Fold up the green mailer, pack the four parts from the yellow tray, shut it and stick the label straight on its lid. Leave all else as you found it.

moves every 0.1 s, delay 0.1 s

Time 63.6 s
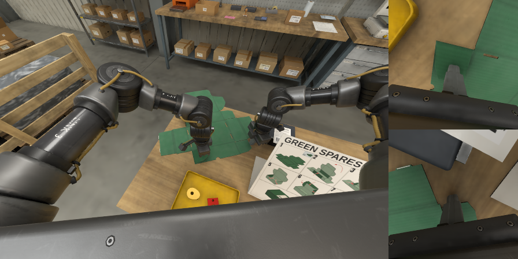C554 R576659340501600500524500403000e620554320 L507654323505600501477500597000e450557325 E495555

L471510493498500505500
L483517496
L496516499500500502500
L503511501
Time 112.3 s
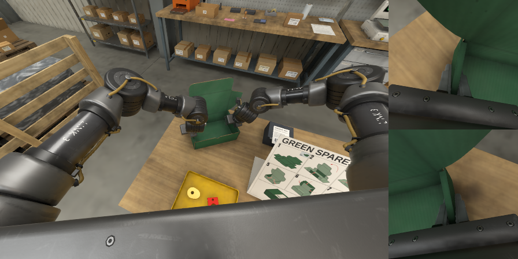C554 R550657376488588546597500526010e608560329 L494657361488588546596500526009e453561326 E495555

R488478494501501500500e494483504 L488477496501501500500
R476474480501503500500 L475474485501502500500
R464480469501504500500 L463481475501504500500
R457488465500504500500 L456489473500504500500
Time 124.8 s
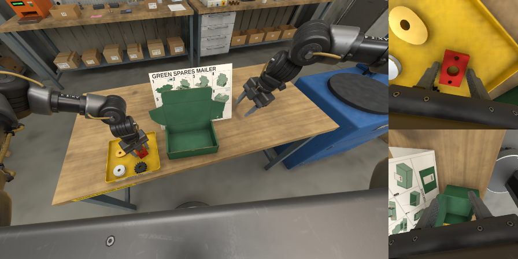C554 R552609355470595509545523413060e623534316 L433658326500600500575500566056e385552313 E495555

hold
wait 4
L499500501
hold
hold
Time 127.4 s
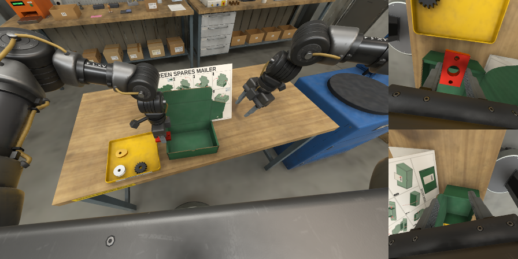C554 R552609355470595509545522413060e623534316 L466633333500600500478500598043e412538323 E495555

L532497507500470499500e532495505
L528514506500474500500e531510505
L523535504500479500500
L512554503501489500500
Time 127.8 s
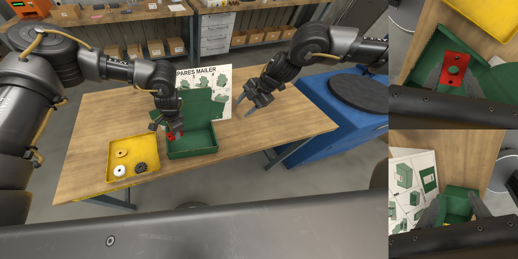C554 R552610355470595510545523413060e623535317 L479634336500600500441500581043e425538326 E495555

L504561502
L499551500
L499532499500500499500
L499513499
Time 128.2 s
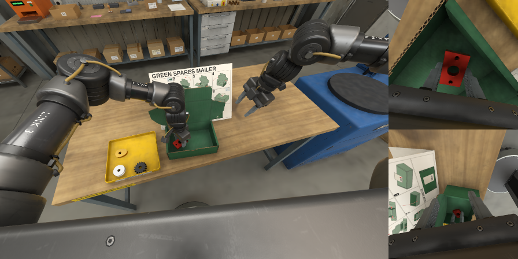C554 R552609355470595509545522413060e623534316 L482655337500600500434500575043e431555326 E495555

hold
hold
hold
L499500500500500501510
hold
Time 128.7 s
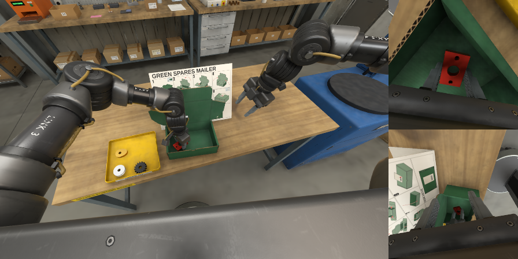C554 R552609355470595509545523413060e623534316 L482658337501600500433500575043e430557326 E495555

hold
hold
L500496500
L500473500
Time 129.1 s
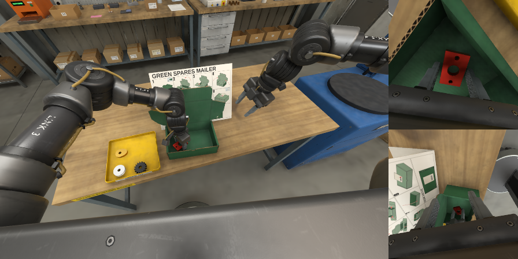C554 R552609355470595509545523413060e623534316 L482658337500600500433500575053e431557326 E495555

L499447499
L492433499500502500500
L481438496500505500505e474451496
L460463493500510500500e460462492
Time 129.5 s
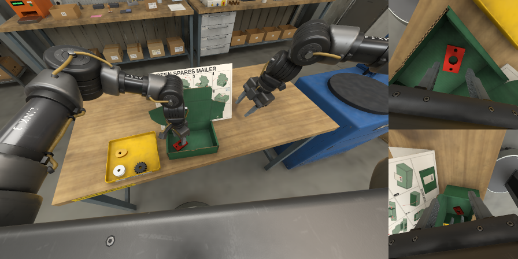C554 R552609355470595509545523413060e623534316 L481641337500600500434500575053e427546326 E495555

L441487490499515500508e446479488
L429503488499518500500e435494483
L428506488499518500504e434497479
L428507487500518500500
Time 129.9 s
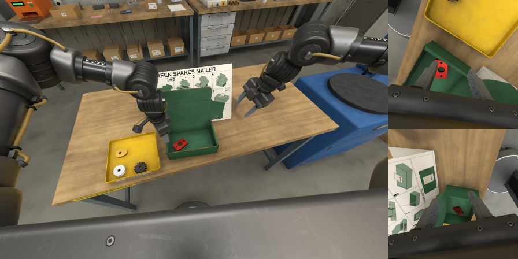C554 R552609355470595509545523413060e623535316 L461632333500600500449500586061e407536322 E495555

L431506487500518501503
L430507487500518501500
L430508488500518501504e446502463
L431511489500518500500e449503460
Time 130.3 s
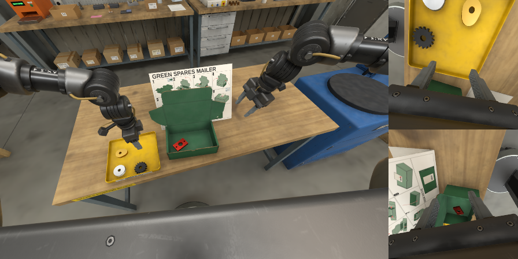C554 R552609355470595509545523413060e623535316 L433635328500600500472500596068e383537310 E495555

L438516489500516500500
L458528492500511500500
L479537496
L494528500500502501500
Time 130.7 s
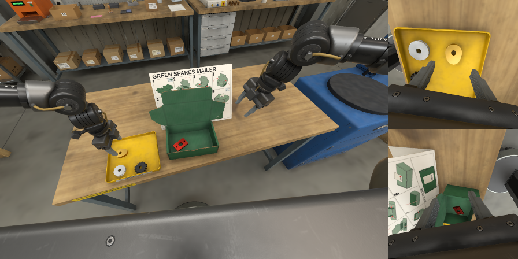C554 R552609355470595509545523413060e624535317 L410642324501600500492500600072e366541296 E495555

L499512501
hold
hold
hold
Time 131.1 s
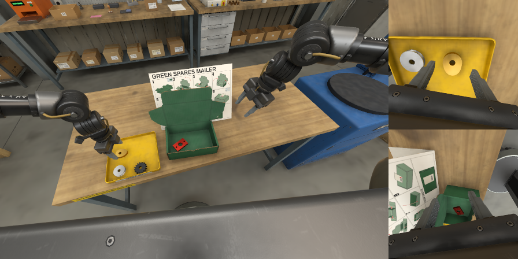C554 R552610355470595509545522413060e623535316 L407650324500600500494500600072e365546296 E495555

hold
hold
L501499501
hold
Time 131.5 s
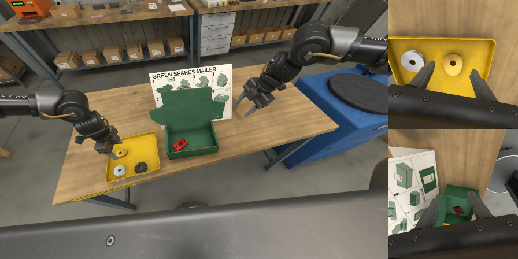C554 R552609355470595509545523413060e624535316 L408650324500600500494500600072e365546296 E495555

hold
hold
hold
L501510500500501500488
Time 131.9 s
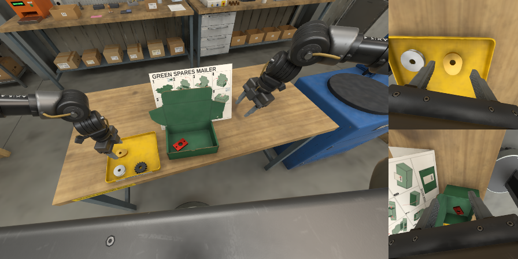C554 R552609355470595509545523413060e623535316 L408649324500600500494500600072e366545296 E495555

L501519500500502500500
L501523499
L500520500
L500513500
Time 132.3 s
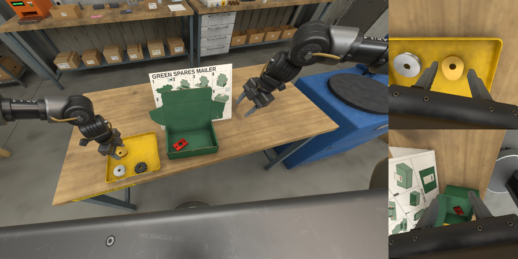C554 R552609355470595509545523413060e623535316 L408656324500600500496500600060e366549297 E495555

hold
hold
L500500500500500500474
hold
hold
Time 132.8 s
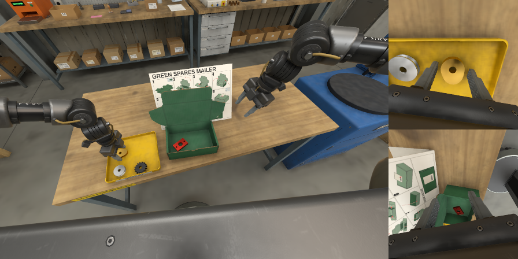C554 R552609355470595509545523413060e623535316 L408659324500600500496500600060e367552298 E495555

hold
hold
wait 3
L501472500
L505446500500499500500
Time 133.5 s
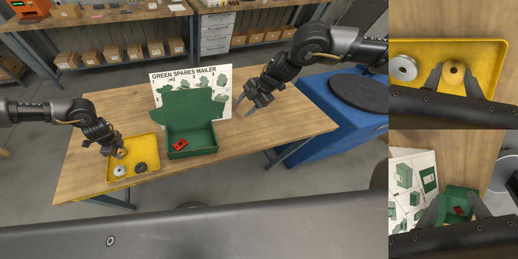C554 R552609355470595509545523413060e623535316 L408659324500600500496500600042e367552298 E495555

L523440502500495500500
L543455503499490500500
L561474507499487500500e543483536
L569487509500485500500
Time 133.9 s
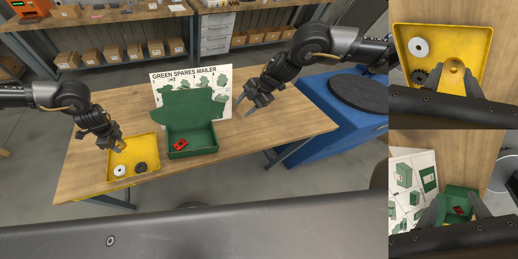C554 R552609355470595510545523413060e624535317 L416639325500600500489500599042e370541300 E495555

L573494509500484500500
L571494508500484500500
L571494507500484500500e563499531
L571494507500484499500e564499525
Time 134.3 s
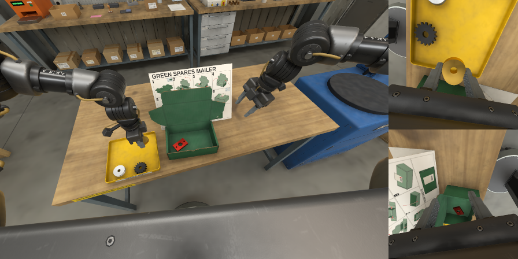C554 R552609355470595509545522413060e623534316 L444636328499600500468500595042e391539315 E495555

L573494508500484499500e565501521
L572494509500484500500e567501516
R500500500 L571494509500484500500e567501511
L571495507500484499500e569495505
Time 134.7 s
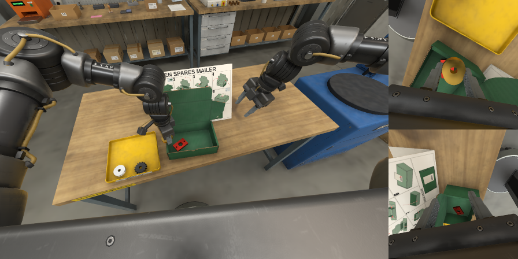C554 R552610355470595509545523413060e623535316 L472634332499600500448500585042e418539324 E495555

L571494508501484499500e569493500
L569497508501485500500e570497495
L559513507501487500500
L547532506501490500500
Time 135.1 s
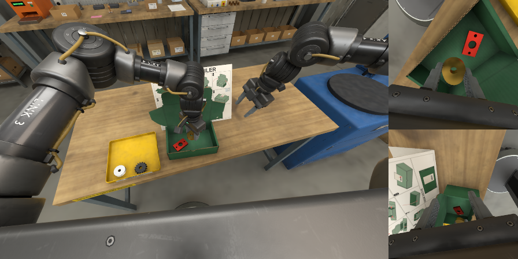C554 R552610355470595509545523413060e623535316 L501632335500600499430500572042e446538325 E495555

L526552504501494499500
L509562502
L498551501
L497533500
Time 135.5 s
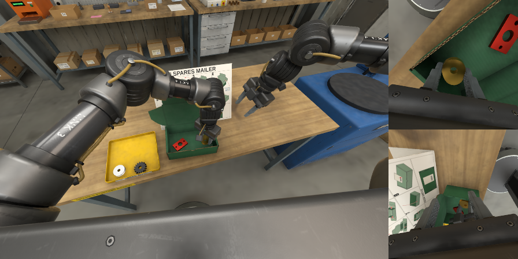C554 R551609355470595509545523413060e623534316 L514649337500600500423500564042e461552322 E495555

L498515500
hold
L499500500
hold
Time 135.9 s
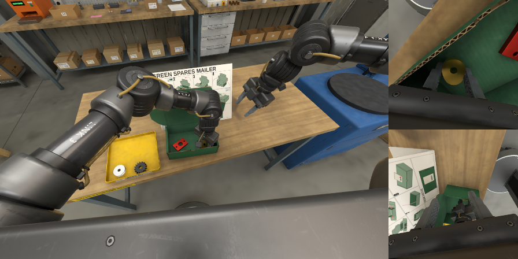C554 R552609355470595509545523413060e623534316 L514658337500600500424500564042e462559322 E495555

hold
hold
hold
L500499499
hold
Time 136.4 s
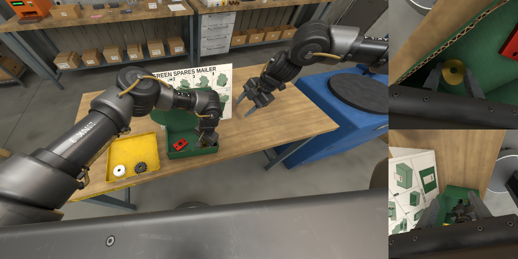C554 R552609355470595509545523413060e623534316 L513658337500600500424500565042e462559322 E495555

L499499499
hold
hold
hold
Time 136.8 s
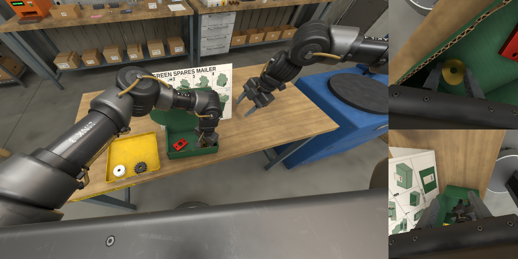C554 R552609355470595509545523413060e623534316 L513658337500600500424500565042e462559322 E495555

L500500500500500500515
hold
hold
hold
L500485500
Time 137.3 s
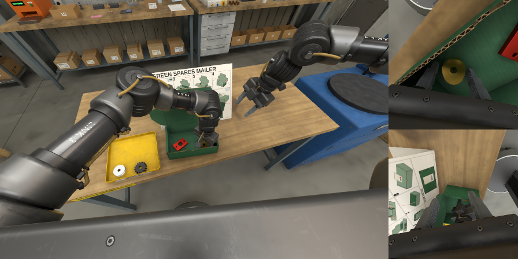C554 R552609355470595509545523413060e623534316 L513658337500600500424500565057e462559322 E495555

L500459500
L497439499500502500500
L492433496500505500500
L481448491499512499504
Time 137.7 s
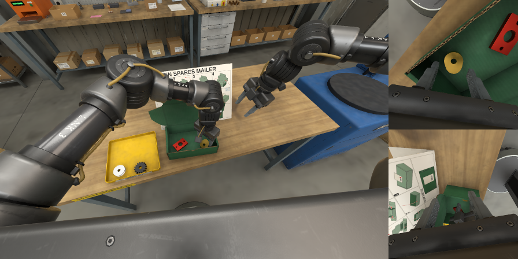C554 R552609355470595509545523413060e623534316 L513645337500600501424500565057e459550323 E495555

L467472487499521498500e458472506
L456494484499527497507e450486506
L453502482499530497500e448492504
L453505481499530497500e447496502
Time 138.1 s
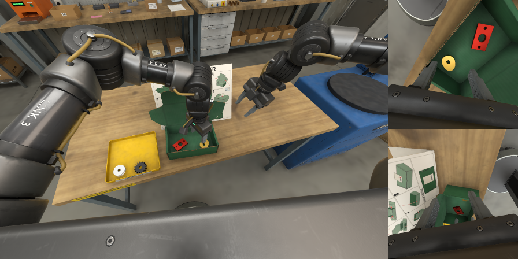C554 R551610355470595509545523413060e623535316 L502632332503600500442501582064e444539326 E495555

L454505481500530497500e448498499
L455504482500530497506e451496496
L454505481499530497500
L453504481499530497500
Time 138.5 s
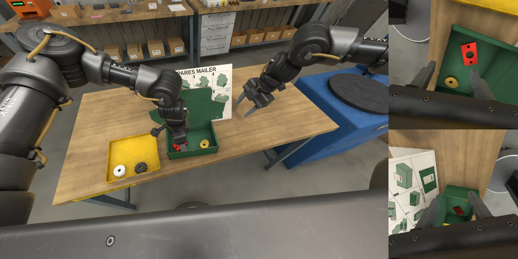C554 R552610355470595509545523413060e623535316 L484634325507600498481503598070e424537325 E495555

L454504481499530497500
L454504482500530497505
L454504482500530497500
L453505481500530497503e453500481
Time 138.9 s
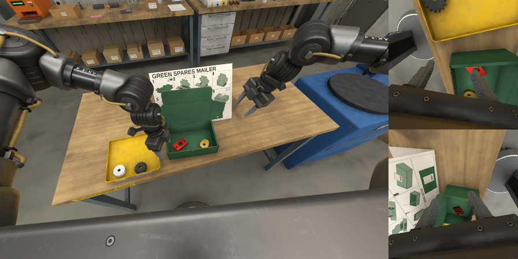C554 R552609355470595509545523413060e624534316 L466635317510599494522504597075e405537321 E495555

L453505481499530497500
L454506481499529497503
L454509481500529497500
L463519485500524497500
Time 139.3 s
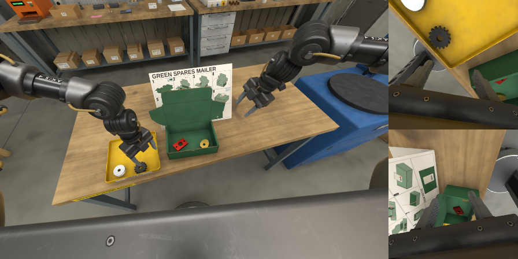C554 R552609355470595509545523413060e623534316 L447637310511599489560502580081e386538312 E495555

L478533491500515498500
L490534496500507500500e498524500
L497520499
hold
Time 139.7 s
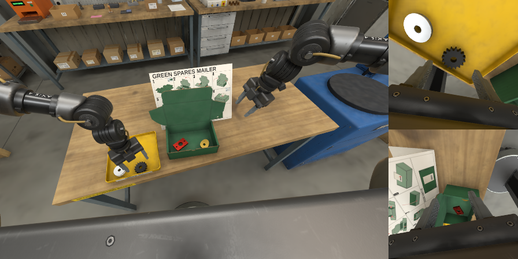C554 R552609355470595510545523413060e624535317 L436648305511598486577500564081e378546307 E495555

L501500500500500500500
hold
hold
L500504498500508500491
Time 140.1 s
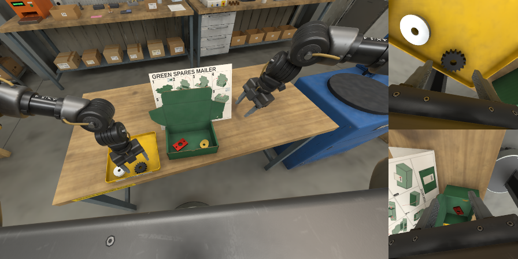C554 R552610355470595509545523413060e623535317 L436649306511599487577500563081e378547308 E495555

L502509497500515500489
L502514497500514500500
L501516498500508500500
L500516499
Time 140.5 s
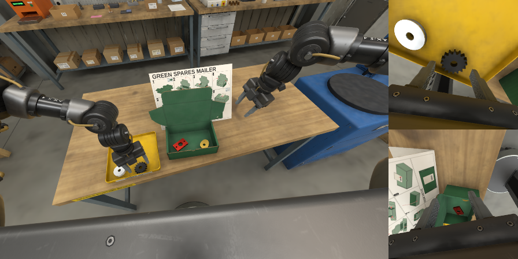C554 R552610355470595509545523413060e623535316 L437652305509598485586500552070e380550309 E495555

L500515499500501500500
L500510500
hold
hold
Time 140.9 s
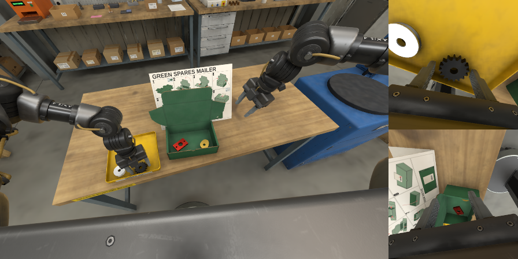C554 R552610355470595509545523413060e624535316 L437658304508598485587500549070e381554310 E495555

L500500500500500500474
hold
hold
hold
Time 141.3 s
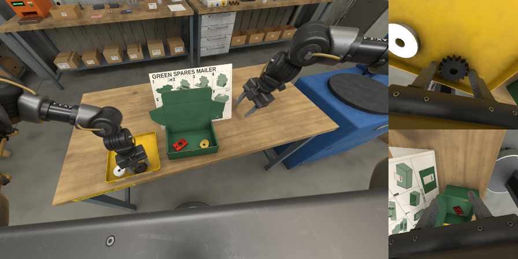C554 R552610355470595509545523413060e623535316 L437658304509598485587500549059e381554310 E495555

hold
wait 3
L500474500
L502449502500498500500e495459497
L509444507500491500500e499455498
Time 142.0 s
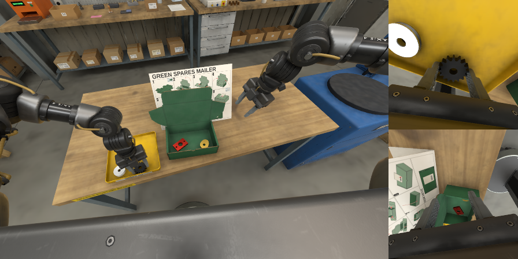C554 R552610355470595509545522413060e624535316 L437656304508598485587500549054e381552309 E495555

L518456511500482500500e505466501
L524474515499475500500e513481506
L526487519500472500500e516492509
L527496520500471500500
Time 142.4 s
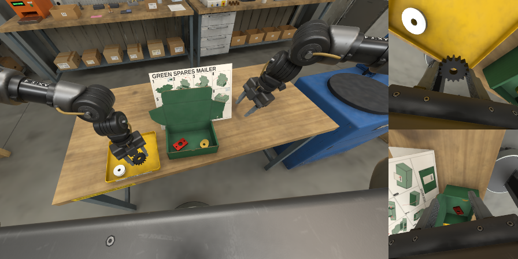C554 R552609355470595510545523413060e623534317 L442637309511599487575500566054e382538310 E495555

L527497519500471500500
L528496519500471499500
L527496518500471499500
L527496519500471500500
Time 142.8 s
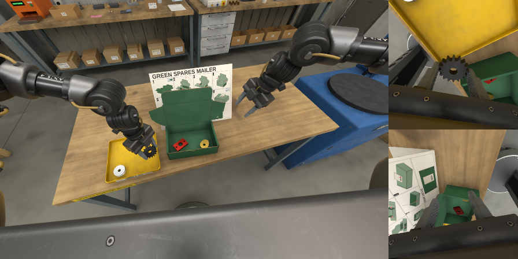C554 R552610355470595509545522413060e623535316 L453636316515598492543500590054e389539314 E495555

L527496519500471500500
L527496520500471500500e525498511
L526496519501471500500e525498510
L526495519501471500500e527498510
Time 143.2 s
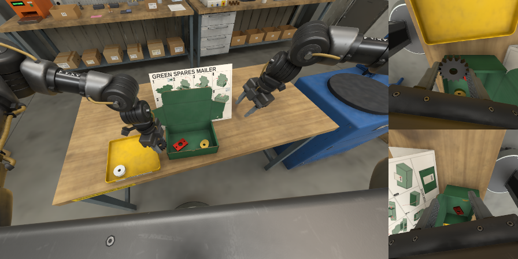C554 R552610355470595509545522413060e623535316 L464635324517598499504501600054e397540318 E495555

L526496518500471500500e526501509
L526496519500471500500e528500509
L526497519500471500500e529501508
L526495519501471500500e529499507
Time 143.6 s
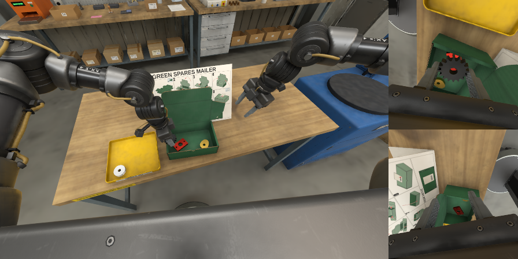C554 R552610355470595509545522413060e623535316 L474634332516599506464500593054e408539322 E495555

L525496518500471500500e530500506
L526495519500470500500
L525496519500471500500
L525496518501471500500
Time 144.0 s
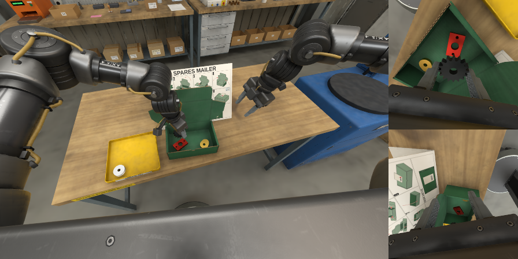C554 R552609355470595509545523413060e623534316 L485631340512599511430500571054e421539325 E495555

L524500518501472500500
L520517515501476500500
L515538511500482500500
L509556506500490499500e520540501
